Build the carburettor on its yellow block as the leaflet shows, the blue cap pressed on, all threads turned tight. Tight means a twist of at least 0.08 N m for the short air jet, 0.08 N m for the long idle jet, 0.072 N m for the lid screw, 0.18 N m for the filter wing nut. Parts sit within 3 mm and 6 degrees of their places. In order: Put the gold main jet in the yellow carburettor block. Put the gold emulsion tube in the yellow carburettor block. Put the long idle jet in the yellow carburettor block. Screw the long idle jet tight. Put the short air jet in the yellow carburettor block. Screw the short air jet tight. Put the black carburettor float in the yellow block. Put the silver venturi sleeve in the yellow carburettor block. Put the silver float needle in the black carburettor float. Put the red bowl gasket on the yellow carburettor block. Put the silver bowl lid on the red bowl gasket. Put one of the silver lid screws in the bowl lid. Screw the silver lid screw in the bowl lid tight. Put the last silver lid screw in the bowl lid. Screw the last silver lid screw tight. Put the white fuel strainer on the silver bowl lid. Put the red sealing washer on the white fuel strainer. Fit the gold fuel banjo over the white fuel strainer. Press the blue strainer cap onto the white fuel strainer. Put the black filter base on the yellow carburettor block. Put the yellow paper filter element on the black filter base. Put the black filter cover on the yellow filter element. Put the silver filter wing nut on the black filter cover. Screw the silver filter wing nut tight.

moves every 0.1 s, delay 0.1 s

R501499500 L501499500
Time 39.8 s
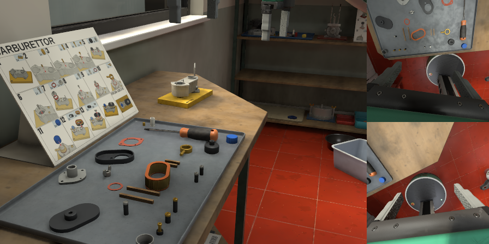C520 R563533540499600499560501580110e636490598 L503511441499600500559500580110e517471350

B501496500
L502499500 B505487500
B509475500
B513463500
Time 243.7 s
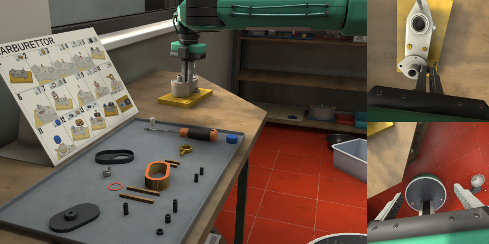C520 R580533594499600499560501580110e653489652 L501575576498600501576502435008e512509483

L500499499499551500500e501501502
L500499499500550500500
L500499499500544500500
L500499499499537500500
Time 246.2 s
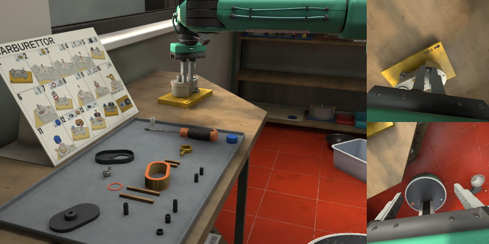C520 R580533594499600499560501580110e653490651 L501575576499600500409499459013e512510483

L501471497501499501500
L501469486501494501500
L502476472500489500500
L502486459499485499500e494492464
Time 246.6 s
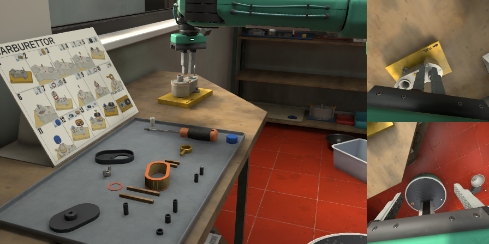C520 R580533594499600499560501580110e653490651 L501566574498600501410499456013e512505480

L503494451500484499504e495493455
L503497448500483500500e497497451
L504499448499483500500
L504499449500483499500
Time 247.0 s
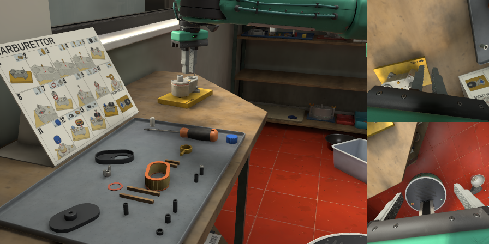C520 R580533594500600499560501580110e653491651 L502562554498600501423499436017e510503460

L503501448500483499500
L503502448499483499500
L504503448499483499500e509501454
L504504449500484500500
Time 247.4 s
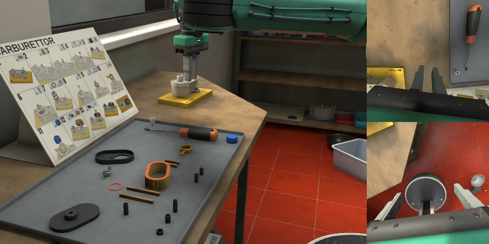C520 R580533594500600499560501580110e653490651 L503563528499600501445500416017e513504432

L503505449500484500500
L504507449499483499500
L504506449499483500500
L504506449500483500500
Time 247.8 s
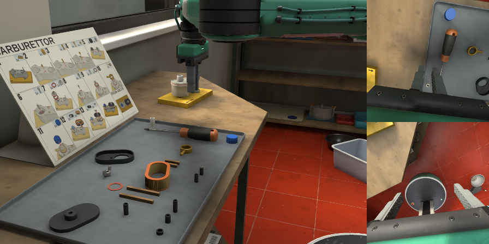C520 R580533593500600499560501580110e653490651 L505566506499600500468500405017e521506411

L503506450500483500500
L503506450500484500500
L504506450499484499500
L504506450499483499500
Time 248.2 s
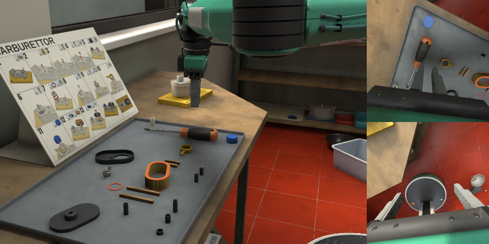C520 R580533593500600499560501580110e653490651 L505569483499600501493501400017e535508391

L504506450500483500500
L504506450500484500500e538505467
L504507450500484500500e538506470
Re499502500 L503509452499484500500e536506474
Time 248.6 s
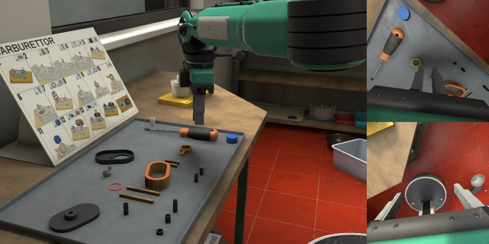C520 R580533593499600499560501580110e653491651 L507572461500600501519501402017e552509376

L503512456499485500500
L503516469500488500500
L502518481500492500500
L501512493
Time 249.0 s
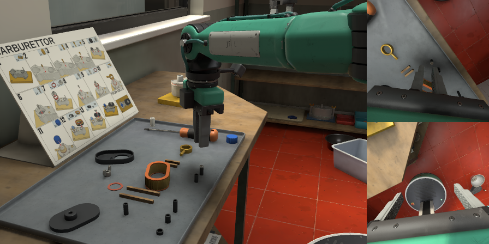C520 R580533593499600499560501580110e653491651 L507579444500600501539501408017e563510369

L501506499
L501502500
hold
L502499500
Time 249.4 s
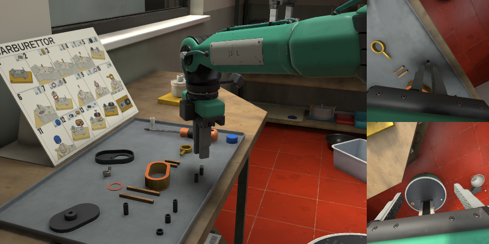C520 R580533594500600499560501580110e653491651 L507582443500600501540501408017e563510369

hold
hold
hold
L501499500500499500500
L501500500
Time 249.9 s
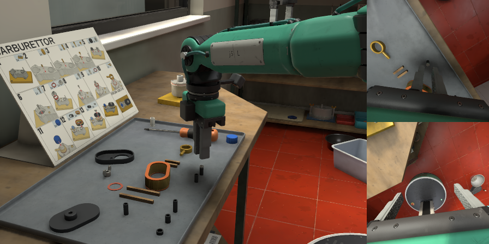C520 R580533593500600499560501580110e653490651 L507582443500600501540501408017e563510369

L501507501
L501513501
L502514501499499501500
L502511500
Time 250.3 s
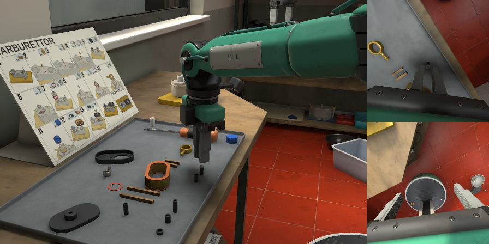C520 R580533593500600499560501580110e653490651 L507586443500600500541501409017e561510370

L501505500
hold
hold
L501499500500500500483
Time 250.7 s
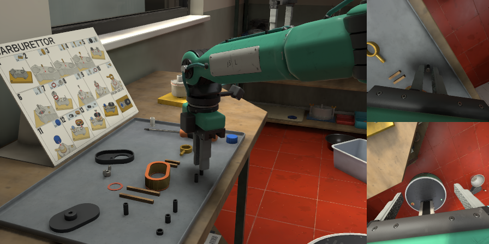C520 R580533593500600499560501580110e653490651 L507589443499600500542500409017e561510370

hold
hold
hold
hold
hold
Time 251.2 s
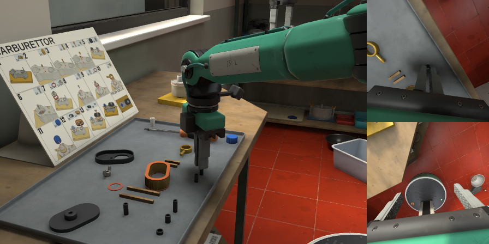C520 R580533593500600499560501580110e653490651 L507589443499600500542500409008e561510370

hold
hold
L502499501
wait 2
L501497501
L501494501
L501490501
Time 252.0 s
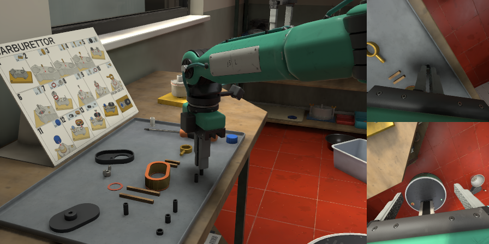C520 R580533593500600500560501580110e653491651 L507588443499600500542500409008e561510370

L501487501
L501481501
L501475503
L499472514500494500500
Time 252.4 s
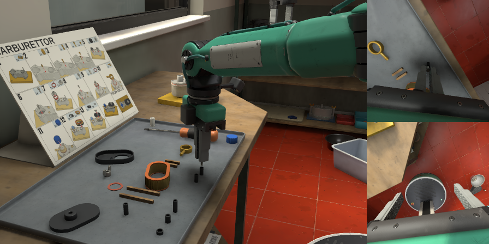C520 R580533593500600499560501580110e653490651 L507582444499600500542500409008e562510370

L497473528500487500500
L495480541500484500500
L494486550500482500500
L494490553500482500500
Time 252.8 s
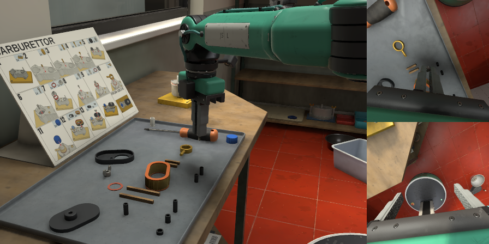C520 R580533594500600500560501580110e653490651 L505572458499600500558501419008e549509378

L494491553500482500500
L494491553500482500500
Re499502500 L494491554500481500500e461493544
L494491554500481500500
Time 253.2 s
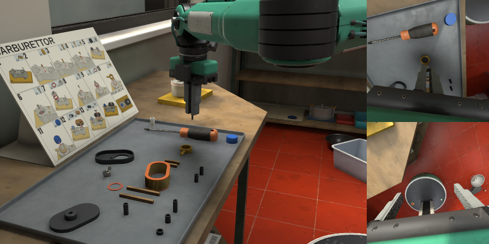C520 R580533593500600500560501580110e653491651 L502568481500600500579500438008e531507396

L494490554500482501500
L494491553501482501500
L494492552501482501500
L494492553500482500500e478492550
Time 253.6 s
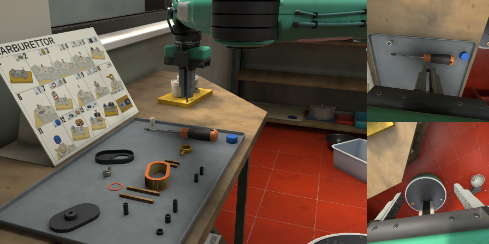C520 R580533594500600500560501580110e653491651 L499565502500600500591500460008e521506411

L494491553500482500500
L494491554501482501500
L494493553501482501500
L494495553500482501500
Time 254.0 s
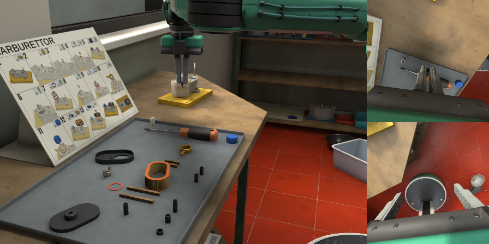C520 R580533594500600500560501580110e653491651 L496562529500600500599500490008e511503440

L494496554500482501500
L494497554501482501500e497498556
L494498553501482500500e501497554
L493498553501482501500
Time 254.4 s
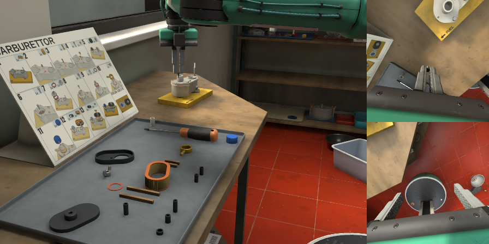C520 R580533594500600499560501580110e653491651 L493560553500600500598500518008e510501464

L493499553501482501500
L494503552501482501500
L494508548500483501500
L496515533500488501500
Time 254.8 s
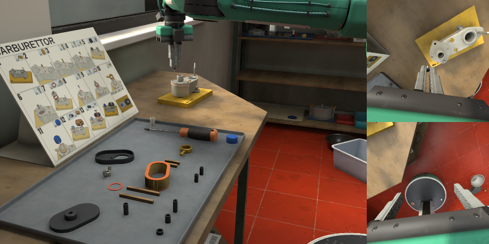C520 R580533594500600500560501580110e653491651 L490561573500600500591500541008e512503482

L498520516501493501500
L498515504
L499508499
L500503498e501501503
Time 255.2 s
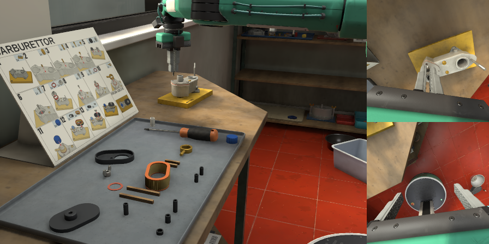C520 R580533594499600499560501580110e653491651 L489568583500600500585500553008e516507493

L501502499e501500504
L501500499
hold
hold
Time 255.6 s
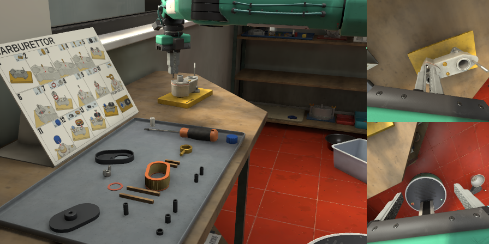C520 R580533594499600499560501580110e653490651 L489569583500600500585500552008e516507493

L500499499
hold
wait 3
L501499498
hold
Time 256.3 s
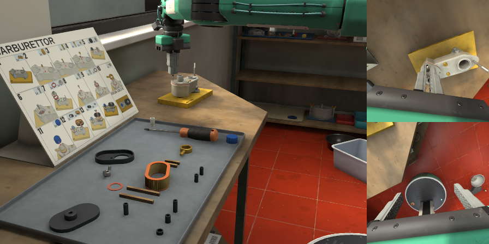C520 R580533594499600499560501580110e653490652 L489569583500600500585500552008e516507493

hold
hold
L500500499
L500502498
L501504498
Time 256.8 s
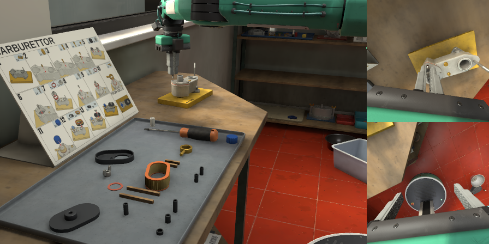C520 R580533594499600499560501580110e653490652 L489570583500600500585500552008e516507493

L501504498
L500504499
L500504499
L501503499
